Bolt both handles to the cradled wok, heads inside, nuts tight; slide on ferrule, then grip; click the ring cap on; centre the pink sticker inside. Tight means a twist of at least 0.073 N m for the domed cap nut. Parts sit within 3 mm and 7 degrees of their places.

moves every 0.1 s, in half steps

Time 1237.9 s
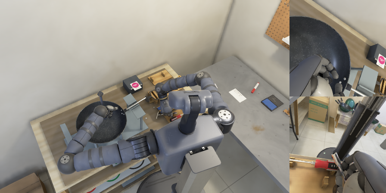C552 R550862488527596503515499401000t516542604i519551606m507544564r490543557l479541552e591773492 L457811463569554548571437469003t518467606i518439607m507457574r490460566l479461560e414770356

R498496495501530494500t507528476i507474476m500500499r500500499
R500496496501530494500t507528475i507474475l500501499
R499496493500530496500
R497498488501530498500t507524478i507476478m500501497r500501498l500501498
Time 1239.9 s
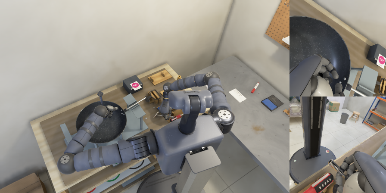C552 R547861479529594482448500414000t517543604i519552606m506544563r490543556l478542551e605773493 L457811463569554548571437469003t518467606i518439607m507457574r490460566l479461560e414770356

R485502484500522500500t502506495i502493495r500501498
R481502483500524500500t501502498i502498499m500501497r500501498l500501498
R481502483500526500500t500497500i501502501r500501498l500501498
R483502484500524500500t500497501i501503502m500500501r500500501l500500501e509496500
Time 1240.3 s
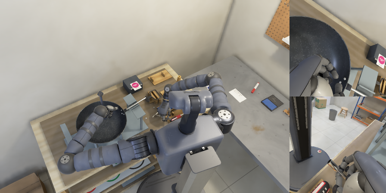C552 R543862476526594477434500425000t517541603i521552606m506545560r490544554l478543549e607773492 L457811463569554548571437469003t518467606i518439607m507457574r490460566l479461560e414770356

R483502484499524502500i500502501m500499505r500499503l501498503e509496500
R482502485501526503500t501506497i501494496m500499506r500498505l501498505
R482504487500528500500t504519487i504482485m500499505
R482504487500528500500t506527477i505476476m500500502l501500501
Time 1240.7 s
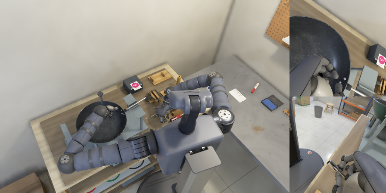C552 R539862472521594473421500439000t517541603i521551605m506544566r490542558l478541553e609772492 L457811463569554548571437469003t518467606i518439607m507457574r490460566l479461560e414770356

R480504486500528500500t506525479i505478480m500501498r500501498l500501498
R480504486500528500500t506521483i506481484m500500497
R479504488500528500500t505517486i505484487m500500497
R483506488502526501500t506520484i506481484m500501497r500501498l500501498
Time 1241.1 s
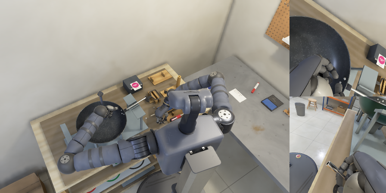C552 R534863469515594469410500457000t516542603i519552606m506544563r490543556l478542551e611772492 L457811463569554548571437469003t518467606i518439607m507457574r490460566l479461560e414770356

R488508488504522502500t505518488i505483488m500501498r499501498
R492512490507514503500t504515491i504486491m500501498
R495518491509508504500t503514492i503487492
R497518492509504504500m500500501l500499501
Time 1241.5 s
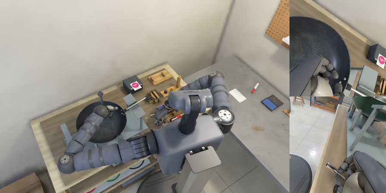C552 R532866467510595472405500469000t516542605i519551607m506546561r489543555l478543550e611771492 L457811463569554548571437469003t518467606i518439607m507457574r490460566l479461560e414770356

R499518493512504503500t504514491i503486491r500500501
R501516494512502503500
R500512496507500503500t504515491
R501510498505500502500l501500500
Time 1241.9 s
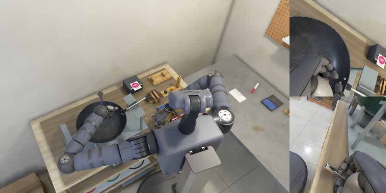C552 R532870466507597478405500470000t516542605i519551607m506545562r490543556l477542551e609770493 L457811463569554548571437469003t518467606i518439607m507457574r490460566l479461560e414770356

R501510498505500502500i503485490
R501510498505500502500
R501508498505500502500
R500504500t504516490
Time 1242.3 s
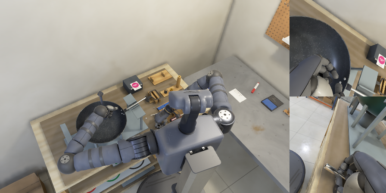C552 R532872466505598482405500470000t516542606i519551608m506545562r490543556l478542551e607770493 L457811463569554548571437469003t518467606i518439607m507457574r490460566l479461560e414770356

R500502500503500499500
hold
Rt504515491i503486490m500500501
hold
R500502500t504514491l501500501
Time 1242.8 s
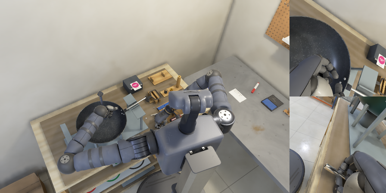C552 R532872466506598483405500470000t516542606i519551608m506545563r490543556l478542551e606769493 L457811463569554548571437469003t518467606i518439607m507457574r490460566l479461560e414770356

R500506500i503487490
R500508500
R500508500i503486490
R500508500t505517489i504484488
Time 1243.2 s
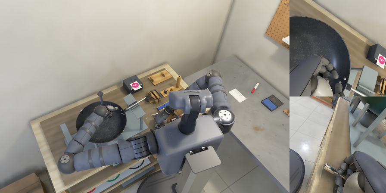C552 R532873466505598483405500470000t516542606i519551608m506545563r490543556l478542551e606770493 L457811463569554548571437469003t518467606i518439607m507457574r490460566l479461560e414770356

Rt505520486i504482485
Rt506523483i505479482
Rt507525480i506477479
R499500502t508528476i507474475
Rt508529475i507474474
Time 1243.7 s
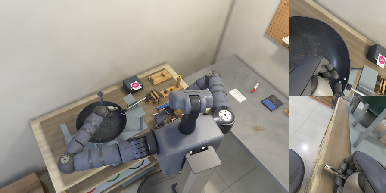C552 R532873466505598483405500470000t516543606i519551608m506545563r490543556l478542551e606770493 L457811463569554548571437469003t518467606i518439607m507457574r490460566l479461560e414770356

Rt507526478i506476477
Rt506522483i505479482r500499500
Rt506521484i505480483m500499501r500499501
Rt505519486i504482485l501499501
Rt503508492i502492492m500498504r500500502l501498502
Rt502493499i500507499m500499508r500498507l501498506
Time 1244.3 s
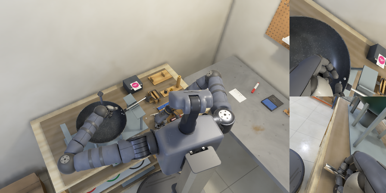C552 R532873466506598483405500470000t516543606i519551608m506544565r490542557l479541552e606770493 L457811463569554548571437469003t518467606i518439607m507457574r490460566l479461560e414770356

Rt501486501i498514500m500500506r500499504l500499504
Rt501487503i499513501m500500504
R501500498t500492501i499509500m500500504r500500502l500500502
Rm500500505
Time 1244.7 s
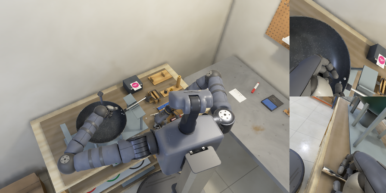C552 R532873466506598484405500470008t517531606i518565608m507543571r490541562l478540557e606770493 L457811463569554548571437469003t518467606i518439607m507457574r490460566l479461560e414770356

Rt500499500i499500500m500500503
Rt500503499i500497499r500499502l500500501
Rt501510496i501490496m500500497r500500499l500500499
Rt501512495i502489495r500500497l501500497
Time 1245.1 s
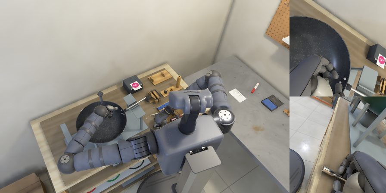C552 R532873466506598483405500470004t517533605i518562606m507543573r490541564l478539558e606770493 L457811463569554548571437469003t518467606i518439607m507457574r490460566l479461560e414770356

Rt501508497i501492497m500500497
Rt500493503i499506504m500500502r500500502l500500502
Rt499490504i498507504r500499503l500499503
Rt499490504i498508504r500499503
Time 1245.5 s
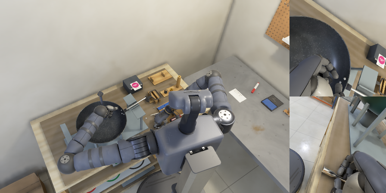C552 R532873466506598483405500470004t518533605i518562607m507543573r490540564l478539558e606770493 L457811463569554548571437469003t518467606i518439607m507457574r490460566l479461560e414770356

Rt500497502i500502501r500500502l500500502
R500500500i500501501
R502500501
hold
R500500500l501500500
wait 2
R498498504
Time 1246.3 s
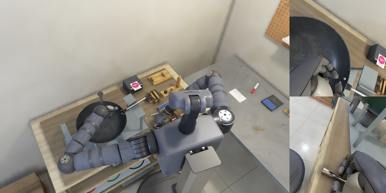C552 R532873466506598483405500470008t518531607i518564608m507543574r490540566l479539560e606770493 L457811463569554548571437469003t518467606i518439607m507457574r490460566l479461560e414770356

R495494511t500500499i500499499
R491494520
R488498526
R488500526
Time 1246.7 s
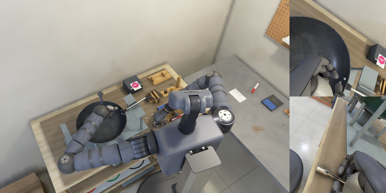C552 R530872470506598483405500470007t518531606i518563608m507543574r490540566l479539560e607771493 L457811463569554548571437469003t518467606i518439607m507457574r490460566l479461560e414770356

R491504520
R495504511
R498504504
hold
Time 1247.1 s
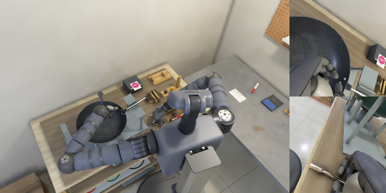C552 R529873473506598483405500470007t518531606i518563607m507543574r490540566l479539560e607773493 L457811463569554548571437469003t518467606i518439607m507457574r490460566l479461560e414770356

hold
hold
Rt500504500i501495500
hold
R500502500t500504500i500495500
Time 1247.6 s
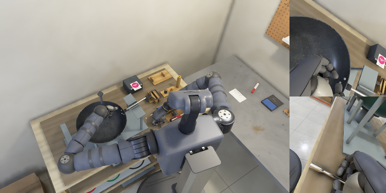C552 R529873473506598483405500470002t518534606i519559608m507543574r490540566l479539560e607773493 L457811463569554548571437469003t518467606i518439607m507457574r490460566l479461560e414770356

Ri500495500
Rt500502500i500495500
Rt500502500i501495500
Rt500497500i501495500
Rt500501499i500498499r500500499l500500499
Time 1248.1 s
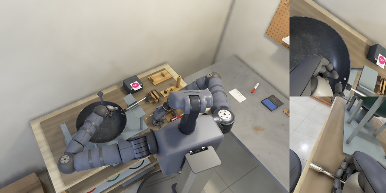C552 R529873473506598483405500470000t518534606i519553608m507543574r490540566l479539560e607773493 L457811463569554548571437469003t518467606i518439607m507457574r490460566l479461560e414770356

Rt501505497i501496497m500500497r500500497l500500497
Rt501508496i501496496
Rm500500497r500500497l501500497
Rt501507497i501494497m500500497r500500497l501501497
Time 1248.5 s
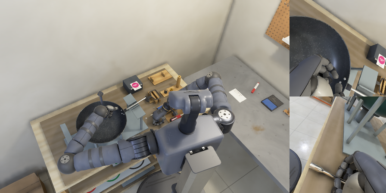C552 R529873473506598483405500470000t518536605i520553607m507543571r490540563l479539556e607773493 L457811463569554548571437469003t518467606i518439607m507457574r490460566l479461560e414770356

Rm500500497
Rm500500497r500500497l500500498
Rm500500497l500500498
Rt500507497i500493496m500500497r500501497l500500498
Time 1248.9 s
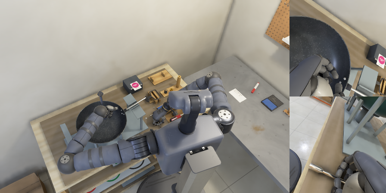C552 R529873473506598483405500470000t518537605i520553607m507543567r490540559l479540554e607773493 L457811463569554548571437469003t518467606i518439607m507457574r490460566l479461560e414770356

hold
Rt501512495i502489494m500501498l500501499
R500498500t503517490i504484489r500501499l500501499
R500494500t503518490m500501498
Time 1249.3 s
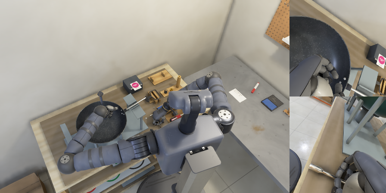C552 R529873473506598483405500470000t518537606i519552607m507544564r490542557l478541552e607773493 L457811463569554548571437469003t518467606i518439607m507457574r490460566l479461560e414770356

R501494498t503519489i504483488r499501499l500501499
R501490498r499501499
R500486500
R501488503
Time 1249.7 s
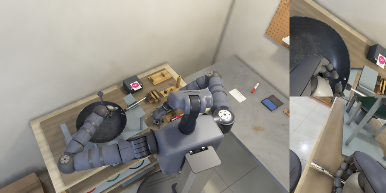C552 R529871473505598484405500470000t518538606i519552608m507545563r490542556l478542551e607771493 L457811463569554548571437469003t518467606i518439607m507457574r490460566l479461560e414770356

R502494501
hold
hold
R500484500t503517489r500501499
R500468500t503516490i504484488
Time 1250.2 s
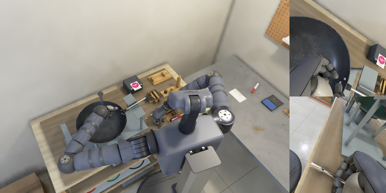C552 R529869473506598483405500470000t518538606i519552608m507545563r490543556l478542551e607769493 L457811463569554548571437469003t518467606i518439607m507457574r490460566l479461560e414770356

R500452500t502515491
R504442502500496500500t502514491i503485489
R512448508499482502500t502514492
R524460515499466502500i503486490
